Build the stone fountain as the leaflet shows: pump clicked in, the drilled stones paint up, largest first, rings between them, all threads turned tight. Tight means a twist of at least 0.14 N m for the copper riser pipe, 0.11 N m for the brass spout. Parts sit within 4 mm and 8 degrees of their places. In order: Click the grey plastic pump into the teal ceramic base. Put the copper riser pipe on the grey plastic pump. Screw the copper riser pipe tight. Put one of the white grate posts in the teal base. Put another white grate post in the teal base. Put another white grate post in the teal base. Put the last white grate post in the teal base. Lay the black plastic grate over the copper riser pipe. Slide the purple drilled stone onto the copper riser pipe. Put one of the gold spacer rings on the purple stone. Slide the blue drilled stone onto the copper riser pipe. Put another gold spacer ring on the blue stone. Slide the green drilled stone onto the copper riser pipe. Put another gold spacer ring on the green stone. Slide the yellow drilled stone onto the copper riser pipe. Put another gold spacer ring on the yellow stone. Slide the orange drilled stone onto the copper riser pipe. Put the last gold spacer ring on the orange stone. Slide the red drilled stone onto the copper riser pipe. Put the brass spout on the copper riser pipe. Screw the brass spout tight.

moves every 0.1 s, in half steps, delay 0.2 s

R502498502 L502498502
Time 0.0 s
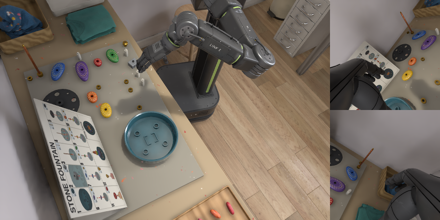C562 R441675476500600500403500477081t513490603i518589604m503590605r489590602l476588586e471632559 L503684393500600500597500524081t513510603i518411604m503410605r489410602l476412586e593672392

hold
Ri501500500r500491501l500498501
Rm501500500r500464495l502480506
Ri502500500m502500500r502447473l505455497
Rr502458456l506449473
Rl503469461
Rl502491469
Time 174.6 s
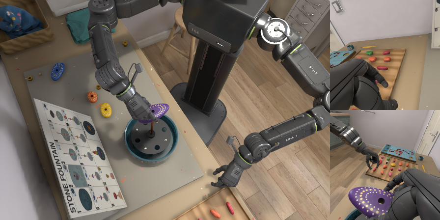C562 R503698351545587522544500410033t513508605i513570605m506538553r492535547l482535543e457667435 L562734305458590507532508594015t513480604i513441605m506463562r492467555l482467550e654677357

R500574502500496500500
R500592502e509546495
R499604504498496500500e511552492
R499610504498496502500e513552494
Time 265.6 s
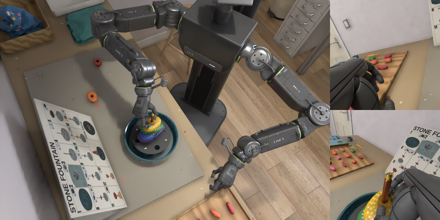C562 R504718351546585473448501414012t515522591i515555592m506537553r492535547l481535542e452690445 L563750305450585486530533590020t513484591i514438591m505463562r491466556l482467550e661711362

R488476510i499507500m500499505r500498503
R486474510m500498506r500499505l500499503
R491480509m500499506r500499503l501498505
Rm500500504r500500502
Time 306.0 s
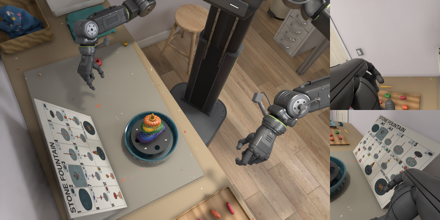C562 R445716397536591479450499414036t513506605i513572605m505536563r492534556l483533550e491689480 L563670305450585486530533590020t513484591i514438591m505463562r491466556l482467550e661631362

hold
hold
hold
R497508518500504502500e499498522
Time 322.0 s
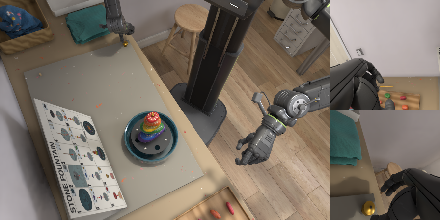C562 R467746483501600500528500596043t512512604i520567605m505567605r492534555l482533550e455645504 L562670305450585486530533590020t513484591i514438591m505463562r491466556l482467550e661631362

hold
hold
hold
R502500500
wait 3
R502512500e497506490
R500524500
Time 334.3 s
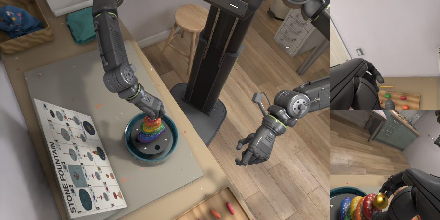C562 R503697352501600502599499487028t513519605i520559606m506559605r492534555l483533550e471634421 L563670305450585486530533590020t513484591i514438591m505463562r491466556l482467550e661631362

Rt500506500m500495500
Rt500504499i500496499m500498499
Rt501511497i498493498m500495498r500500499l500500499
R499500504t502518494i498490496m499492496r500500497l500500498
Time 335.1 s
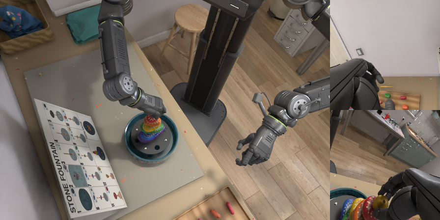C562 R504697352502600501600498497020t512523604i520555606m505555605r492534553l482533548e472635420 L563670305450585486530533590020t513484591i514438591m505463562r491466556l482467550e661632362

R497500504500620500500m500492497r500500498l500501498e435452561
R497500504498628500500
R499500504496618497500r499500498l500501498
R499500504497600495500e503390492
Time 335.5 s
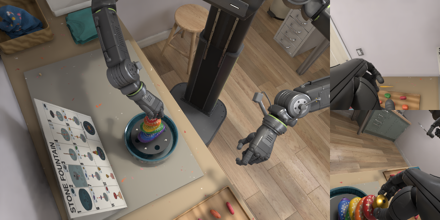C562 R504697352500600501582501442020t513523604i521555605m505555605r492534550l482534545e462627428 L563670306450585485530533590020t513484591i514438591m505463562r491466556l482467550e661632362

R499500506497584495500r500500498l500501498e514412484
R501500506499574496500e505462497
R501500506499574496500
R501500504498590498500i498489497r500501499
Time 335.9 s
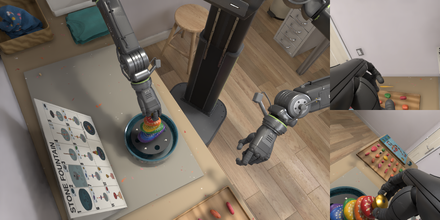C562 R504697352501600500542500409020t513523604i521555605m505555605r492534548l482535543e462613428 L563670305450585486530533590020t513484591i514438591m505463562r491466556l482467550e661632362

R500498502498612500500e500570500
R498498502496630501500
R500498502496636501500e541544455
R500498502496626501500e555520441
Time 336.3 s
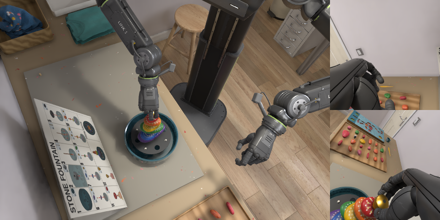C562 R504697352502600500489500401019t512523604i521555606m505555605r492535547l482535543e461622429 L562670305450585486530533590020t513484591i514438591m505463562r491466556l482467550e661632362

R500498502498606502500t502514496i498491497m500494498r500501500e564486432
R500498502500574502500t501506499i499497499m500498499
R497498504500544502500t501500500i500501500m500501500r500499500
R499498504500524502500t501499500i500502500r500499500
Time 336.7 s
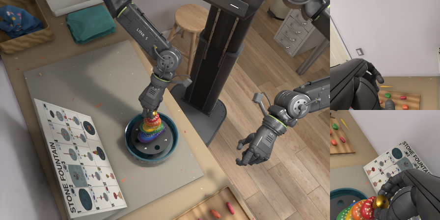C562 R504697351501600498432499427021t511522605i521555605m505556605r492536547l482535543e469623420 L563670305450585486530533590020t513484591i514438591m505463562r491466556l482467550e661632362

R497498504500510502500t501499500i500502500m500502500
R499500504500484500500t501499500i500503500m500502500e498490502
R499500504502452500500t501496500i500506500m500505500r500500501l500500501
R499500504502414500500t501493500i500507500m500506500r500499503l500499503
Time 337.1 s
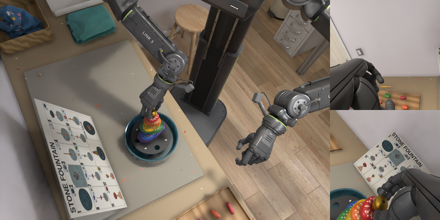C562 R504697351500600497431498428026t512520605i521558605m505558605r492535548l482535543e471622418 L563670305450585486530533590020t513484591i514438591m505463562r491466556l482467550e661632362

R497500504500384500500t501495500l500499502e451472550
R497498506500366500500i499502500r500500505l500498504
R499498508500360498500r500500504l500500503
R499496506498376498500e490448517
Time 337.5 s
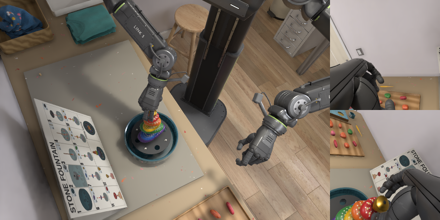C562 R504698352501600500485500401037t513514605i520564605m505563605r492534552l482533547e464618425 L563670305450585486530533590020t513484591i514438591m505463562r491466556l482467550e661631362

R498494502496398497500r500500502l501499503e506452499
R496492497494420497500t500501500e504478499
R497492495494432497500l500500501
R499494496496432497500l500500501
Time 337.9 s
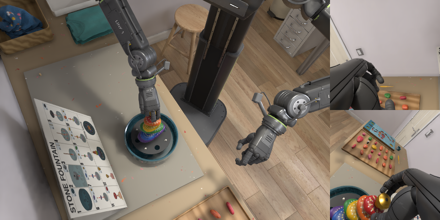C562 R504698352501600501536501407037t513514605i520564605m505564605r492534555l482533550e464611426 L563670305450585486530533590020t513484591i514438591m505463562r491466556l482467550e661631362

R498496502498418498500r500500501
R497498506498398498500
R499498506499378496500e529600478
R501498504499370496500t500505500i500495500m500496500
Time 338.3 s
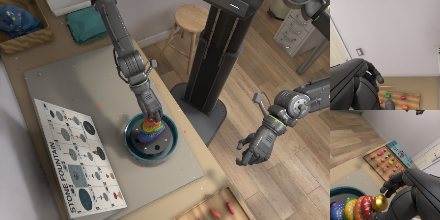C562 R503697351500600501571501430036t513515605i520564605m505564605r492534556l482533551e461624429 L563670305450585486530533590020t513484591i514438591m505463562r491466556l482467550e661632362

R506496503499380494500l500500499
R506496503499404496500t500505500i500494500m500496500
R503496505498440498500t500505500i500494500m500496500
Rt500505500i500494500m500496501
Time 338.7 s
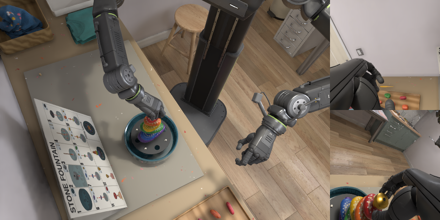C562 R504697351502600502600498492026t513520605i520558606m505559605r492534556l482533550e469634422 L563670305450585486530533590020t513484591i514438591m505463562r491466556l482467550e661632362

R499498506500488500500t500505500i500498500m500496501
Rt500500499m500495500
Rt500503499i500496499m500498499
Rt501510497i499492498m500495498r500500499l500500499
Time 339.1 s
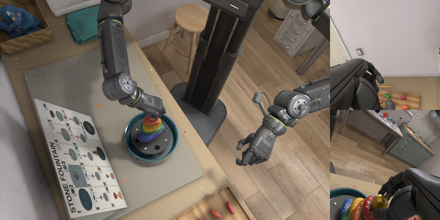C562 R504697352502600502600498501023t513522605i520557606m505556606r492534556l482533550e473635419 L563670305450585486530533590020t513484591i514438591m505463562r491466556l482467550e661632362

R499498504500510502500t501516496i499490497m500494497r500500497l500500498
R497498504500534502500i499491498l501500498e475492519
R497498504500564502500r500500497l501500498
R497498504500596502500t502516496m500494498l501501498e437472558
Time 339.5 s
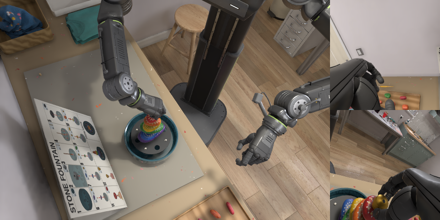C562 R504697351502600502600498495020t512522604i521555606m505555605r492534553l482533548e471634420 L563670305450585486530533590020t513484591i514438591m505463562r491466556l482467550e661632362

R499500504498616500500t503517495i498490497m500492497r499500498l500500498
R499498504498622500500t503518494i498489496r499500498l500500498e451424544
R501498504496616497500r500500498l500500498
R499498504497600495500t503519494m500492497r500500498e499396496
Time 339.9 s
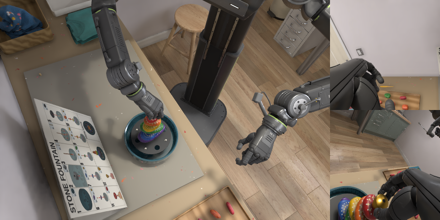C562 R504697351500600502582501442020t512523604i521555606m505555605r492533551l482533546e462628428 L563670306450585486530533590020t513484591i514438591m505463562r491466556l482467550e661632362

R501498506497586495500r500501498l500501498e507420491
R503498508499578496500
R503498507499580496500
R501498504498598498500
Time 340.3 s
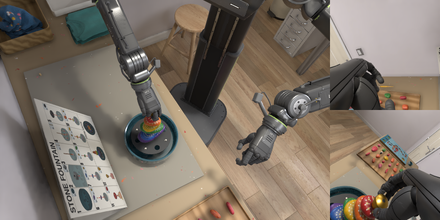C562 R504697352501600501542500409019t512523604i521555605m505555605r492534548l482534543e462614428 L563670305450585486530533590020t513484591i514438591m505463562r491466556l482467550e661631362

R500498502496618499500t505519494i497489497r500501499l500501499
R500498502496634501500e521564477
R500498500496638501500e546538450
R502498500496626501500e564504430
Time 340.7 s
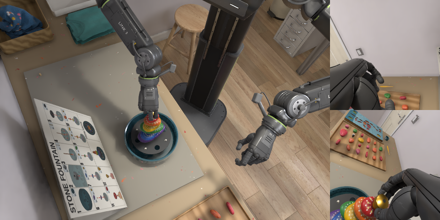C562 R504697352502600500486501401020t512523604i520556605m505555605r492535548l482535543e461623429 L562670305450585486530533590020t513484591i514438591m505463562r491466556l482467550e661631362

R502498500497606504500t504515496i498490498m500493498r500501500e566488433
R500496502497574504500t501506499i499496499m500497499e556480445
R500498502500544502500t501500500i500501500m500501500r500499500
R500498502500524502500t501499500i500502500m500502500r500499500
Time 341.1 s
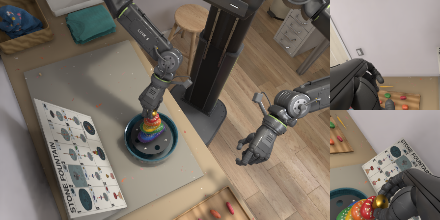C562 R504697352500600497429499429021t511522605i520555606m505555605r492536547l482535542e470623419 L563670305450585486530533590020t513484591i514438591m505463562r491466556l482467550e661631362

R499498504502510500500t501499500i500503500m500502500
R499498504502482500500t501499500i500503500m500502500e493488505
R499498504500450500500t501496500i500505500m500505500r500500501l500500501
R497500504500412500500t501493500i500506500m500506500r500500503l501498502e458474538
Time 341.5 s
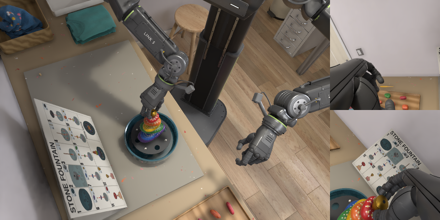C562 R504697351500600498426499432025t512520605i520558606m505557605r492535547l482535542e472621417 L563670305450585486530533590020t513484591i514438591m505463562r491466556l482467550e661631362

R497498506500384500500t500495500m500505500r500499503l500499503
R497500506500364500500r500499506l500498503e455460548
R499498508500358500500l500499504e466456540
R499498506498374498500e485460520
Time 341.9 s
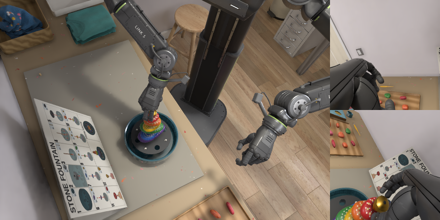C562 R504698352501600500483500402037t512514605i520564606m505564605r492534553l482533546e465617424 L563670305450585486530533590020t513484591i514438591m505463562r491466556l482467550e661632362

R499494504498398498500r500500502l500500503e499462506
R498494498496420497500t500501500e507474497
R497492495496436497500
R499494496496440497500
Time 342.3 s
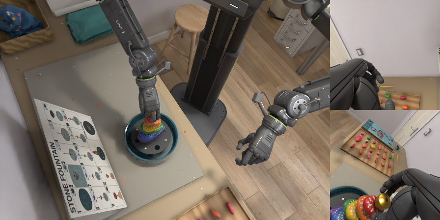C562 R504698352501600501539501408037t512514605i520564606m505564605r492534555l482533549e464611426 L563670305450585486530533590020t513484591i514438591m505463562r491466556l482467550e661631362

R500496500498428498500e473608531
R499498504498406498500
R497498506498382498500
R499498506499370496500t500505500i500495500m500496500
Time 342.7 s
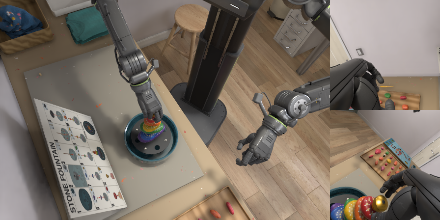C562 R504697351500600501567501426037t512515605i520564606m505564605r492534555l482533549e461622429 L563670305450585486530533590020t513484591i514438591m505463562r491466556l482467550e661631362

R503498505499376494500t500506500i500494500m500495500
R505498505499398494500t500506500i500493500m500495500
R505496505499434496500t500506500i500493500m500495500e551512453
R501496504t500505500i500493500m500495500
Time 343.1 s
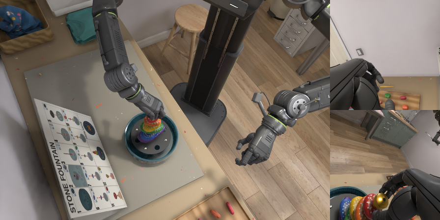C562 R504697351502600502598499482026t512520605i520559606m505559605r492534555l482533549e469635423 L563670305450586486530533590020t513484591i514438591m505463562r491466556l482467550e661631362

Rt500500499i500498499m500495500
Rm500495500
R497498504500498502500t500509498i499494499m500498499
Rt501517496i499490498m500496497r500500498l501501499
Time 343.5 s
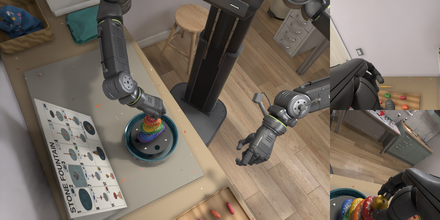C562 R504697352502600501600498497023t513520605i521556606m505555606r492534555l482533549e472635420 L563670305450585486530533590020t513484591i514438591m505463562r491466556l482467550e661631362

Rt501517496m500495497l501501498
R499500504500508500500i498490497m500493497r500500497
R499500504500530500500l500500498
R499500504500558500500r500500498l500500498
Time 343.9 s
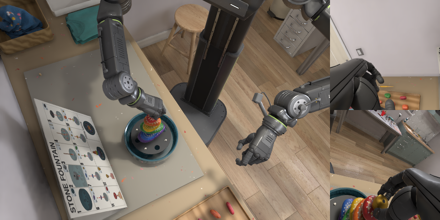C562 R504697351502600502600498497020t513523605i521555606m505555605r492534553l482534548e472635420 L563670305450585486530533590020t513484591i514438591m505463562r491466556l482467550e661631362

R497500504500588502500t502516495i498490497r500500498e442478554
R497500504498610500500t503518495i498489497m499492497r500500498l500500498
R497500504498620500500t503520494i498488496m499491496r500500498e449432545
R500500502496616497500r500500498l500501498
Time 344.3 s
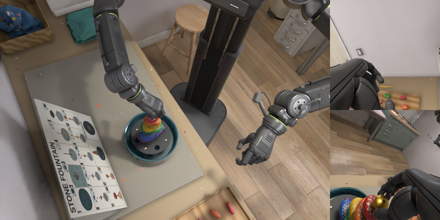C562 R504697351500600502591500458020t512523604i521555606m505555605r492534551l482534546e464632427 L563670306450585486530533590020t513484591i514438591m505463562r491466556l482467550e661632362

R499500504497600495500t502519494m500491497r500501498
R501500506497584495500m500492497e505422491
R501500506499578496500e495484503
R501500506500582498500r499501499l500501499
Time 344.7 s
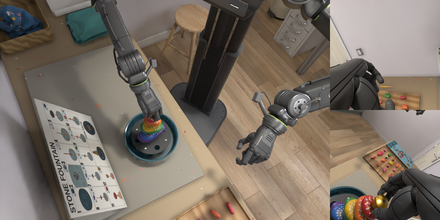C562 R504697352501600500548500412019t512523605i521554606m505555605r492534548l482535544e461617429 L563670305450585486530533590020t513484591i514438591m505463562r491466556l482467550e661632362

R499500504498600500500e492554511
R498500502496618501500
R500498500496630501500t505519494r500501499e529556470
R500498500496630501500e543540454
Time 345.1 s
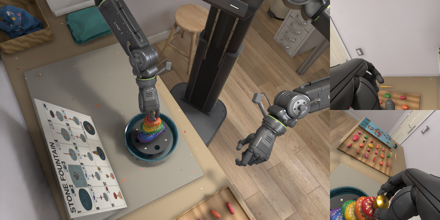C562 R504697352501600501496501400019t511523604i521554606m505555605r491535548l482536543e460622430 L563670305450585486530533590020t513484591i514438591m505463562r491466556l482467550e661632362

R500498500496618501500e553512443
R500498502498598502500t503514497i498491498m500494498e560486436
R500498502498566502500t501504499i499498499m500498499e545474452
R500498502500538502500t500499500i500501500m500501500e533476466
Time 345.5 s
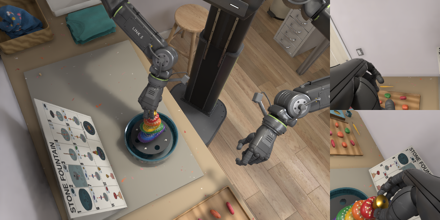C562 R504697352501600498438499421020t511522605i521554606m505555605r492536547l482536543e467626423 L563670305450585486530533590020t513484591i514438591m505463562r491466556l482467550e661632362

R499498504500520502500i500502500m500502500e523478477
R497500504502504502500t501499500i500502500m500502500
R497498504500476502500t501498500i500503500m500503500e493478505
R499500504500444500500t501495500i500507500m500506500r500500501l500500501
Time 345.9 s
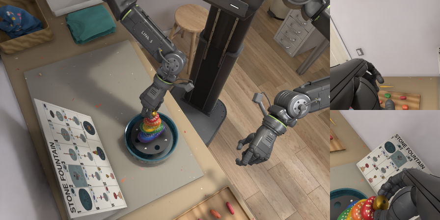C562 R504697351500600498430499428024t511520605i521557606m505557605r492536547l482536543e471622419 L563670305450585486530533590020t513484591i514438591m505463562r491466556l482467550e661632362

R499500504500408500500t502493499i499507499m500506500r500499504l500498502
R497500506500382500500t501495500i499505500r500499503l501498505
R497498506500364500500t501498500i499502500r500499505l500499503
R499498506500364500500m501500500l500500501e487438518
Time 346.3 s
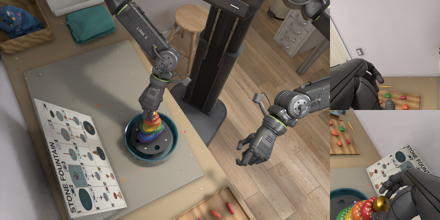C562 R504698351501600499464499407037t512514604i521563605m505563605r492535550l482534545e466619423 L563670305450585486530533590020t513484591i514438591m505463562r491466556l482467550e661632362

R499496504498388498500r500500503l500500501e508434497
R498492502496418497500t500501500r500500502e525436481
R498492500496440497500e529448478
R496494497496448499500r500500501l500500501e500502500
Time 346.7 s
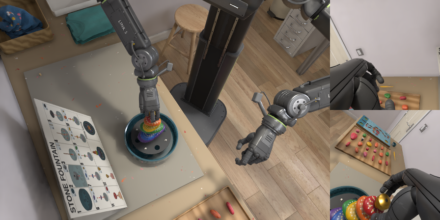C562 R504698352501600501528500404037t513514605i520564605m506564605r492534554l482534547e465610425 L563670305450585486530533590020t513484591i514438591m505463562r491466556l482467550e661631362

R496494497496448499500l500500501
R498498502498432500500r500499501l500500501
R497498504500410498500l500500501
R495498505501386496500
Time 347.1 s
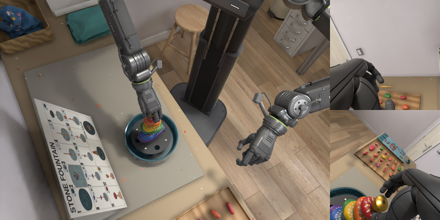C562 R504698351500600500560500420037t513515605i520564605m506564605r492534555l482534549e463614427 L563670305450585486530533590020t513484591i514438591m505463562r491466556l482467550e661631362

R497498506501368496500t500501500i500499500l501499501
R503498505499370494500t500505500i500494500m500495500e567564443
R505496505499384494500
R505496505499414496500t500505500i500494500m500495500
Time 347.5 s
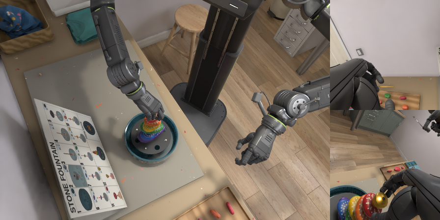C562 R503698351500600502594500467034t513516605i520562606m506562605r492533555l482533550e466632425 L562670305450586486530533590020t513484591i514438591m505463562r491466556l482467550e661631362

R503496505498448498500t500504500i500494500m500495500
Rt500504500i500494500m500496500
Rt500502500i500499500m500495500
Rt500500499m500498500
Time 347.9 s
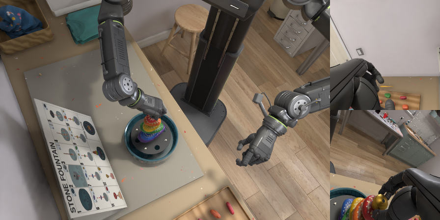C562 R504697351502600502600497503023t513521605i520556606m506556605r492533556l482533550e474635418 L563670305450585486530533590020t513484591i514438591m505463562r491466556l482467550e661632362

Rt501508498i499494498m500498499
Rt501514496i499490497m499495497r500500498l500500498
R497498504500516502500
R497498504500538502500m500495498r500500497l501500498
R497498504500570502500l501500498
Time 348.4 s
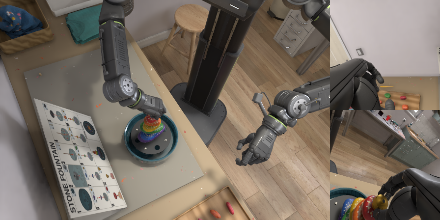C562 R504697351502600502600498504021t513522604i521555605m505555605r492533555l482533549e474634418 L563670305450585486530533590020t513484591i514438591m505463562r491466556l482467550e661632362

R497498504500596500500t502513497i498491498m500494498r500500498e435474561
R499498506498614500500t503515496i498490497m500493498r500500498l500500498
R499498506498622500500t503517495i497489497m499492497r500500498l500500498
R501498506496614497500r500500498e471404522
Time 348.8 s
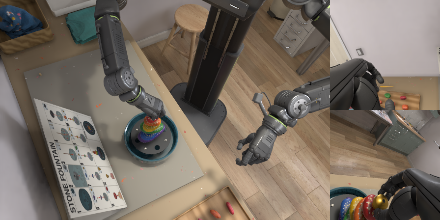C562 R504697351500600502591501459020t512523604i521555606m505555605r492533552l483533546e464631426 L563670305450585486530533590020t513484591i514438591m505463562r491466556l482467550e661631362

R499498504497600495500r500500498l500501498e499392496
R499498504497580495500m500493498r500501498e512408486
R501498506499562496500e512446488
R503500507501562496500e493504509
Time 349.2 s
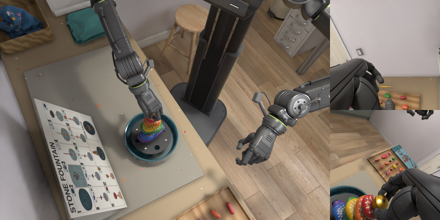C562 R504698351500600500554500416020t513522604i520555606m505554604r492533549l482534544e462616428 L563670305450585486530533590020t513484591i514438591m505463562r491466556l482467550e661632362

R503500507500578498500
R499498504498600500500r499501499l500501499
R498498502496618501500
R500496502494628501500
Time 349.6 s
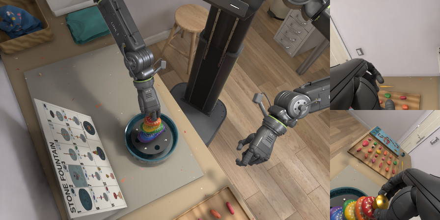C562 R504698352502600501524501403020t511523604i520555606m505555605r492534548l482534543e460619429 L563670305450585486530533590020t513484591i514438591m505463562r491466556l482467550e661632362

R500496502496632501500e545542452
R502498502496626501500e562508434
R502498502498610502500t504517495r500501499e574474424
R502498502500584502500t502510498i499494499m500496499r500501500e568460433
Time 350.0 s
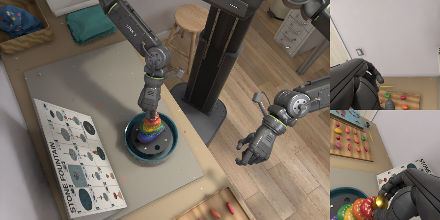C562 R504698352502600499450500413020t511523604i520555606m505554605r491535548l482535543e465626424 L563670305450585486530533590020t513484591i514438591m505463562r491466556l482467550e661631362

R500498502500554502500t500501500i500499500m500499500r500499500e549462454
R500498502500530502500t500499500i500501500m500501500r500499500
R497498504502516502500t501499500i500502500m500502500e521480483
R499498504502498500500t502499500i500503500m500502500
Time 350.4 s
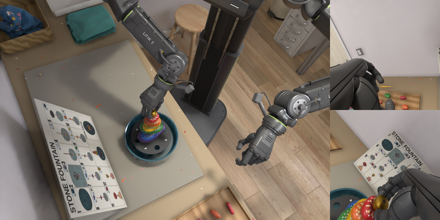C562 R504697351500600497423498436022t510521604i520555606m505555605r491534548l482535543e473621416 L563670305450585486530533590020t513484591i514438591m505463562r491466556l482467550e661631362

R499498504502470500500t501498500i500503500m500503500
R499498504500436500500t502493500i500507500m500507500r500500502l500499502
R497500504500402500500t501494500r500500505
R497500506500380500500t501497500r500500504l500499505e446474551
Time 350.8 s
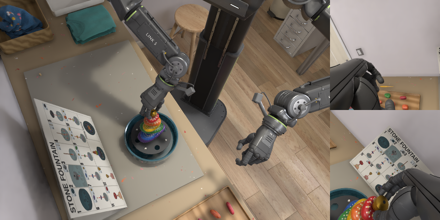C562 R504697351500600498430499429030t511518604i520560606m505560605r492534548l482534543e472618417 L563670305450585486530533590020t513484591i514438591m505463562r491466556l482467550e661631362

R497498506500366500500l500500503
R497498508500366500500m501501500r500500502l500500502e462470543
R499498506500376498500l500500501e478472527
R499496504499392496500r500500502l500500501e504458503
